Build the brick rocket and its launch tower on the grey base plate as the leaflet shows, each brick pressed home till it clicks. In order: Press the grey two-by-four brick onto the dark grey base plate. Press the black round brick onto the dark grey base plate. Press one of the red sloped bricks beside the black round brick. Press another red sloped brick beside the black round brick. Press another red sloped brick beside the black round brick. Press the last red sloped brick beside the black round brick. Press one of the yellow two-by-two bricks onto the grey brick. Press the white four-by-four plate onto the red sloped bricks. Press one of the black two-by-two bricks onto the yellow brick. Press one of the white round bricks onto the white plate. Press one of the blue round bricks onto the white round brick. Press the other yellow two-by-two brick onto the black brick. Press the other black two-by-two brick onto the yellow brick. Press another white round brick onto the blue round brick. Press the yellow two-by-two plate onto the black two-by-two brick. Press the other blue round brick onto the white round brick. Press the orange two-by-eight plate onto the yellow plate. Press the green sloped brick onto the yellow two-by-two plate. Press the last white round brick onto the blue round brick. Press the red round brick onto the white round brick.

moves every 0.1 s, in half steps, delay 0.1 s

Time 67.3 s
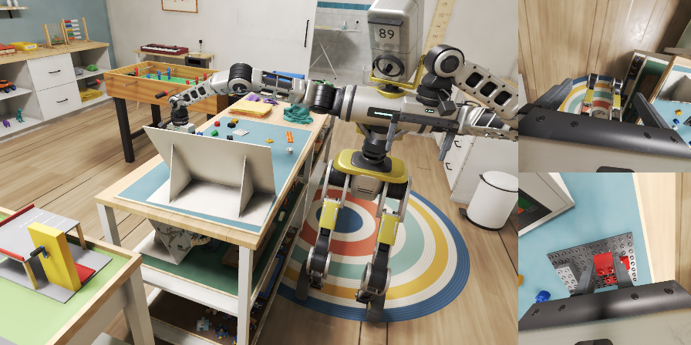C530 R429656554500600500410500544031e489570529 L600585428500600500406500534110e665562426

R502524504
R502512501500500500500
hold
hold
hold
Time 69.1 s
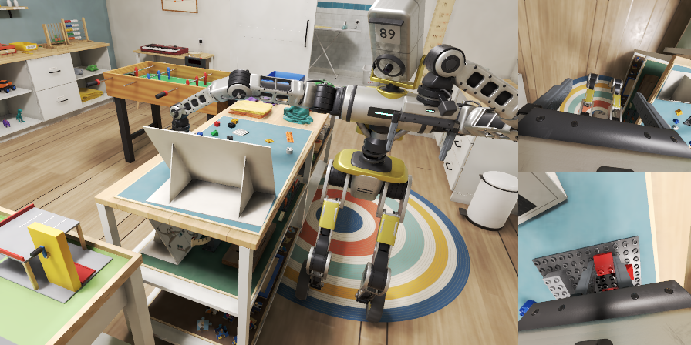C530 R429664555500600500409499542031e488575532 L601585428500600500406500534110e665562426

R500508500
R500502500
R500500500
hold
hold
R500500500500500500514
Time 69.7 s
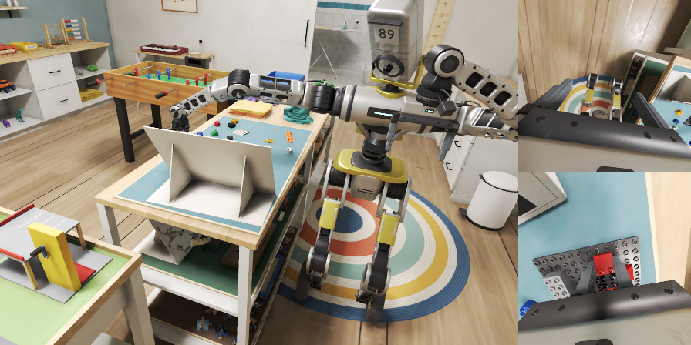C530 R429664555500600500409500542031e488575531 L600585428500600500406500534110e665562426

R500500500500500500513
hold
hold
R500492500
R500478500
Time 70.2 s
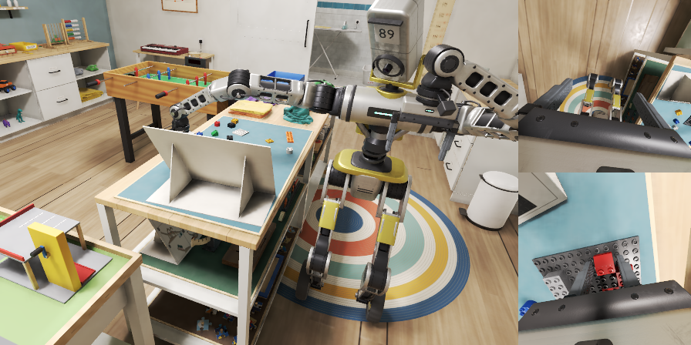C530 R429664555500600500409500542044e488575532 L600585428500600500406500534110e665562426

R502462507500506500500
R504452518500516500500
R509458537500532500500
R514474561500552500500
R519488574500566500500
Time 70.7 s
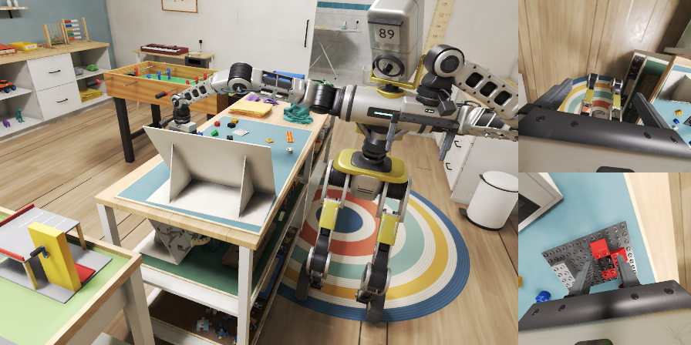C530 R430654560499600500418499557044e489569531 L600585428500600500406500534110e665562426

R519494577498570499500
R519496574500572500500
R518500576500570500500
R517508570500560500500
R513520555500546500500
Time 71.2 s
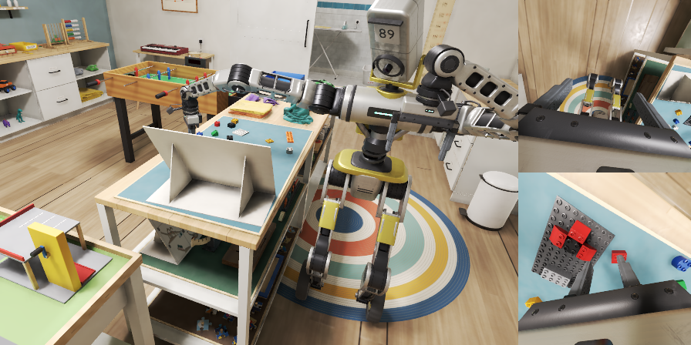C530 R435653581500600500469500595044e489571539 L600585428500600500406500534110e665562426

R509526534500528500500
R502526517500512500500
R499518504
R500508500
hold
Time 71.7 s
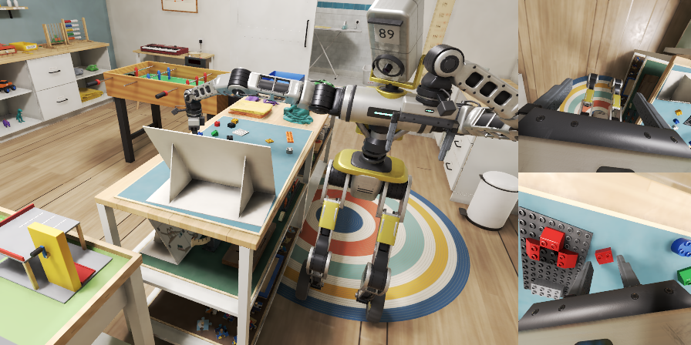C530 R437658587500600499487501599044e489576545 L600585428500600500406500534110e665562426

R500500500
hold
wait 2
R500512500
R500522500
R499530502
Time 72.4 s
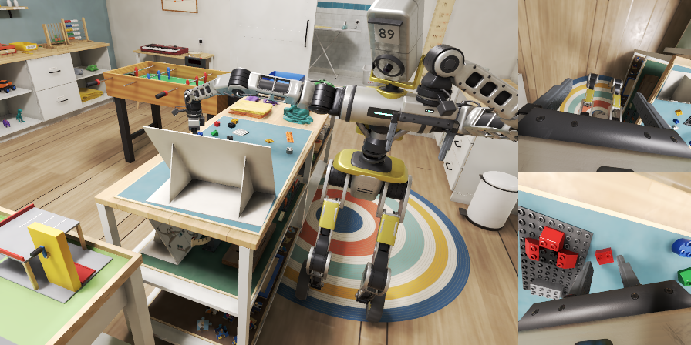C530 R437659587500600500486500599044e489577546 L600585428500600500406500534110e665562426

R500530500
R500522500
R500512500500500500460
R500506500502500501460
R500502500502500501465
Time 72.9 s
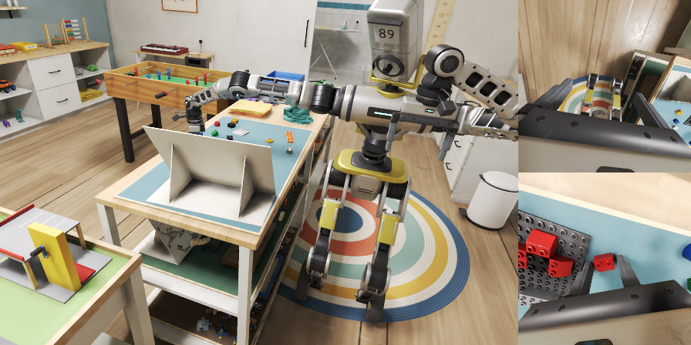C530 R437665587500600500486500599044e489580548 L600585428500600500406500534110e665562426

hold
R500498500
R500484497
R500468493500504500500
R503460470500518500500
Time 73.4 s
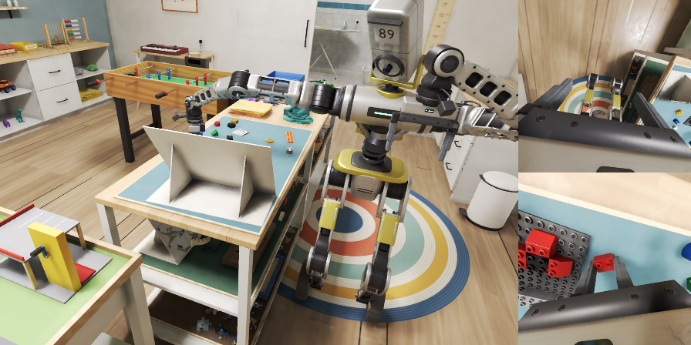C530 R437664587500600500487500599031e489579547 L600585428500600500406500534110e665562426

R509460442498532499500
R514464412501550498500
R518470396501562498500
R519484399500556500500
R517498418498542499500
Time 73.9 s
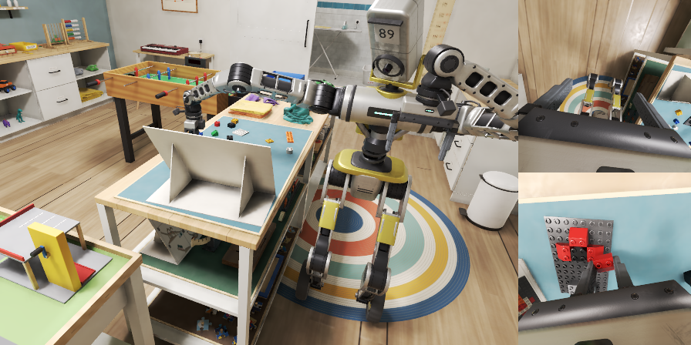C530 R439655570500600501522499598031e490568529 L600585428500600500406500534110e665562426

R506520452498526499500
R496534479498514499500
R492536497
R492526501
R496512502
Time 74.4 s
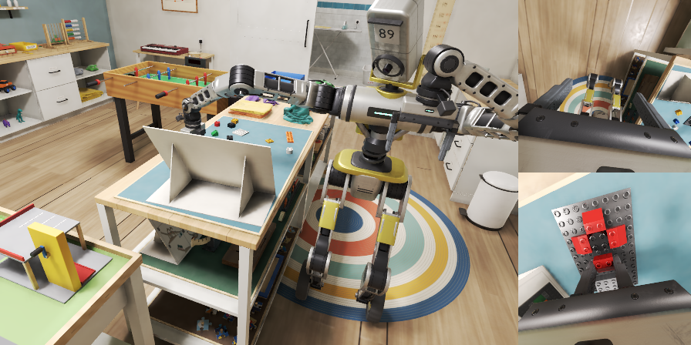C530 R440659558500600500543500590031e491569521 L600585428500600500406500534110e665562426

R499504502
hold
hold
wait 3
R497502500
R494506501502500501500
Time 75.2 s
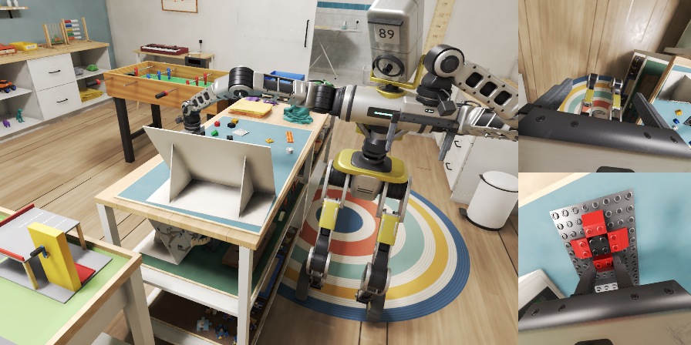C530 R440661558500600500543500590031e490570522 L600585428500600500406500534110e665562426

R496508502
R497506500
R500506500
R500508500
R500514500
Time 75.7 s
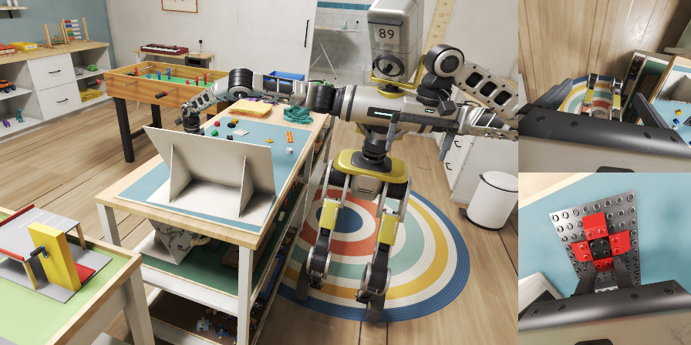C530 R439663558500600501543500590031e490571522 L600585428500600500406500534110e665562426

R500520500
R500520500
hold
R500508500
R500502500
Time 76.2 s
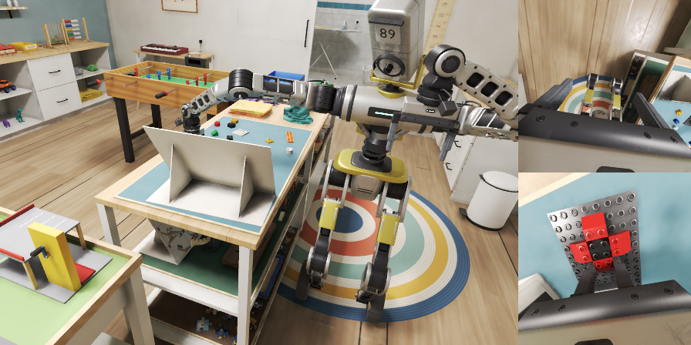C530 R439664558499600501543500590031e490572522 L601585428500600500406500534110e665562426

R500500500
hold
hold
R500500500500500500515
R500500500500500500513
hold
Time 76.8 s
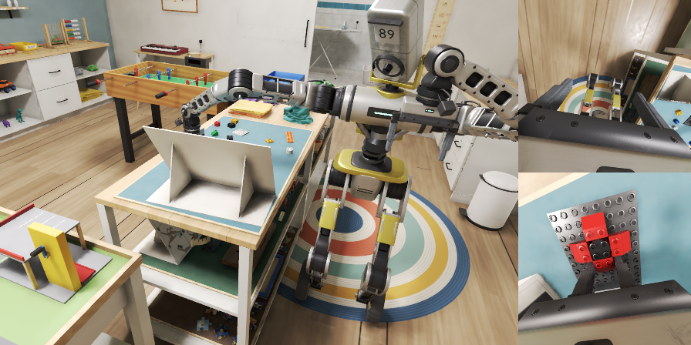C530 R439664558499600500543500590046e490572522 L600585428500600500406500534110e665562426

hold
R500490500
R500472500
R510458493500504500500
R529454482500512500500
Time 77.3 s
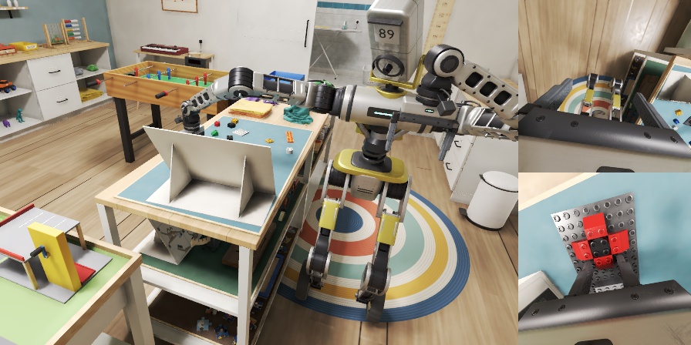C530 R439660558499600501543500590044e490570522 L600585428500600500406500534110e665562426

R557462465500524500500
R588476446498538499500
R608488434500550497500
R616494430501558498500
R615498431501558498500
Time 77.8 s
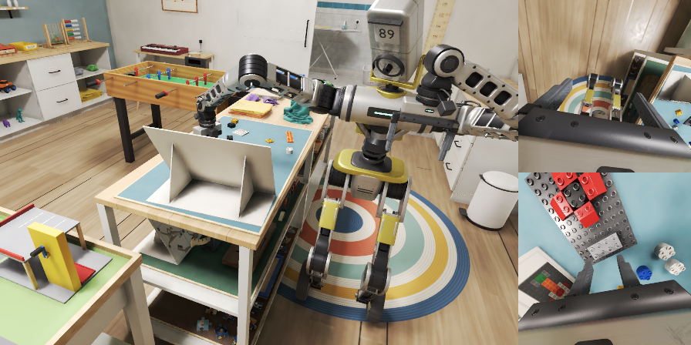C530 R460653546500600500569500572044e499557506 L600585428500600500406500534110e665562426

R607500435498552499500
R589506445498542499500
R570518457500530497500
R546526472500518497500
R522528487
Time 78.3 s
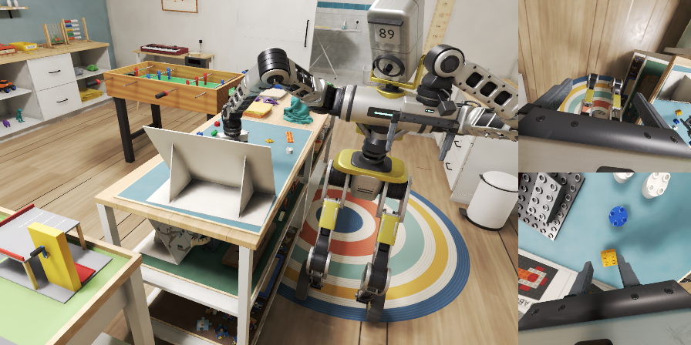C530 R483655531500600500592500540044e514550490 L600585428500600500406500534110e665562426

R506522495
R500510500500500500500
R500502500
hold
hold
hold
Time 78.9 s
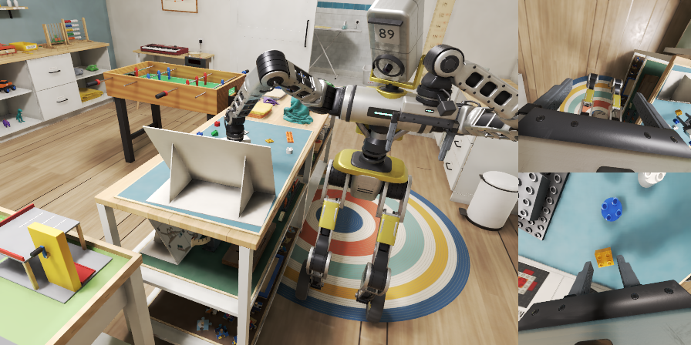C530 R485658530500600500592500538044e514551489 L600585428500600500406500534110e665562426

R501512498
R501522498
R500530500
R498530499
R500522500
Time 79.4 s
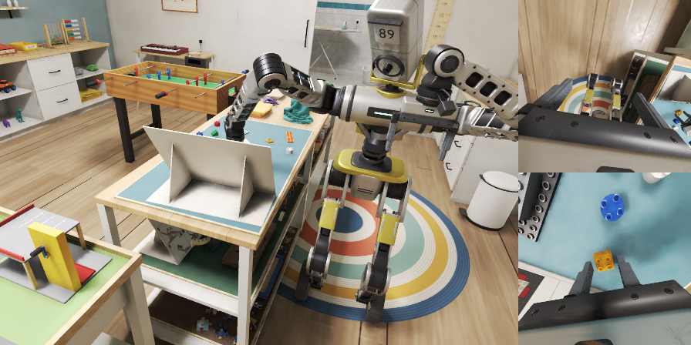C530 R485663530500600500592500539044e512554490 L600585428500600500406500534110e665562426

R500512500500500500460
R500506500500500500460
R500502500500500500470
hold
R500498500
R499484502500498500500
R494468505500494500500
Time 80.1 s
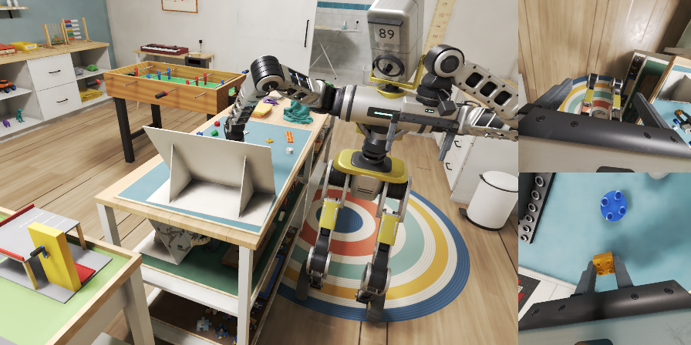C530 R485665530500600500592500539031e510555491 L600585428500600500406500534110e665562426

R472458521500480500500
R445458536500466500500
R420462553500446500500
R407468563500432500500
R409474564500434500500
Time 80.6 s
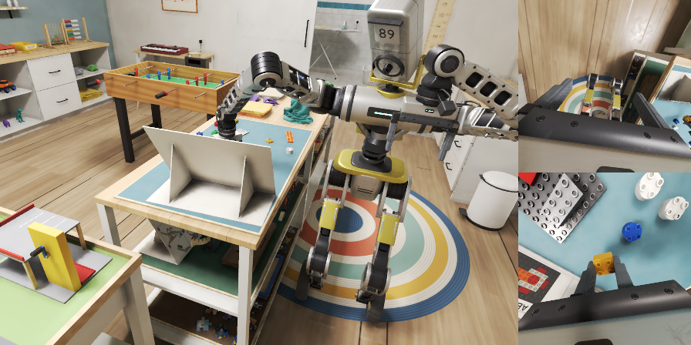C530 R474656537500600500580500561031e508553494 L600585428500600500406500534110e665562426

R417482557502444501500
R435500543500458503500
R454516531500474503500
R475524516500488500500
R491522506500496500500
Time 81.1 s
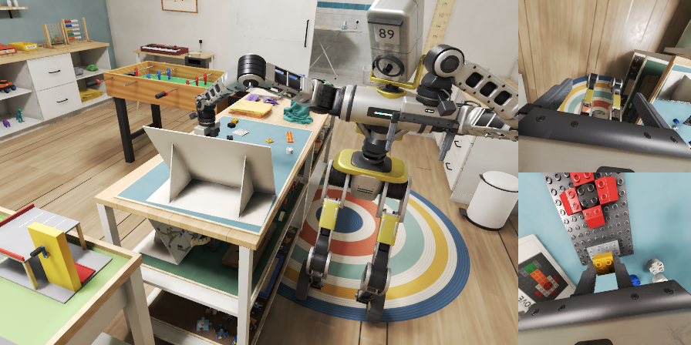C530 R455653551500600500544500590031e498558508 L600585428500600500406500534110e665562426

R500514500
hold
hold
R500500500
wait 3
R500504500
R500508500
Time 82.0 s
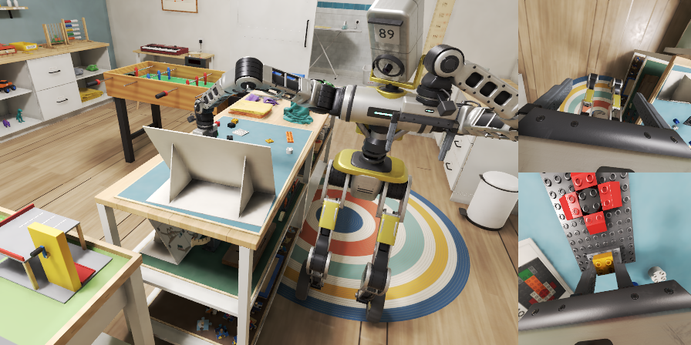C530 R454656551500600500543500590031e496560510 L600585428500600500406500534110e665562426

R500510500
R500510500
R500516500
R500520500
R500520500
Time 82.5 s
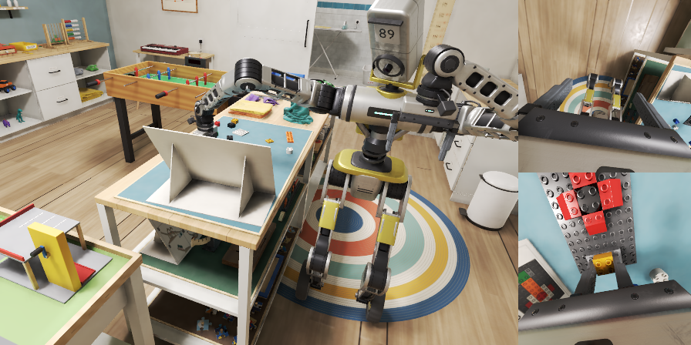C530 R454659551500600500543500590031e496561510 L600585428500600500406500534110e665562426

R500514500
R500508500
R500502500
R500500500
hold
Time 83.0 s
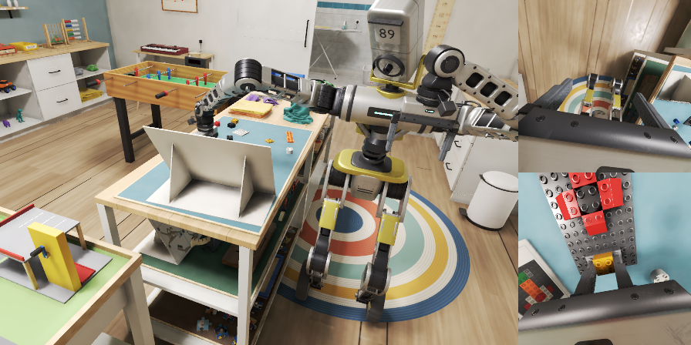C530 R454659551500600500543500590031e496562510 L600585428500600500406500534110e665562426

hold
R500500500500500500515
R500500500500500500513
hold
hold
R500490500
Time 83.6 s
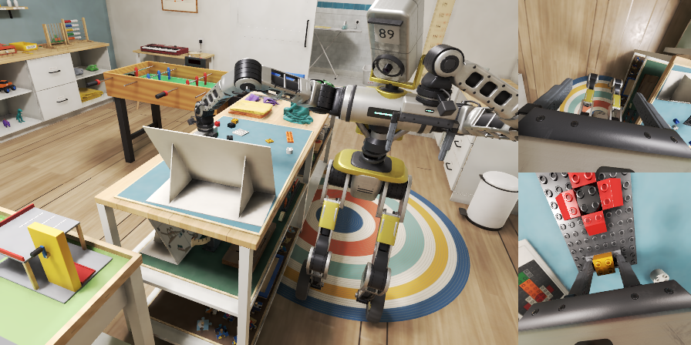C530 R454659551500600500543500590044e496562510 L600585428500600500406500534110e665562426

R500472500e508480499
R505460514500500500532
R512460537500502500500
R524472568
R534488598500504500500
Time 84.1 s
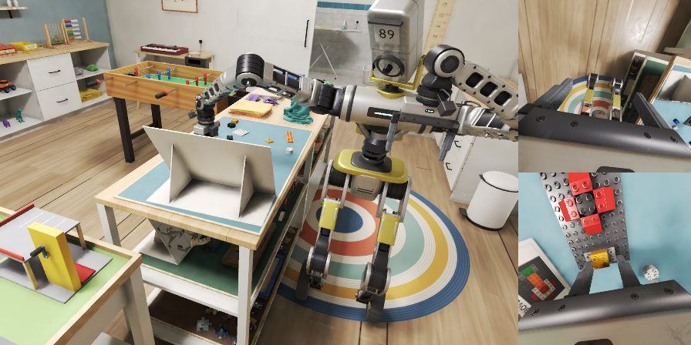C530 R455652555500600500543500590044e497557511 L600585428500600500406500534110e665562426

R541500619500506500500
R543504625500508500500
R545506627500508500500
R545508627501508498500
R545508627501508498500
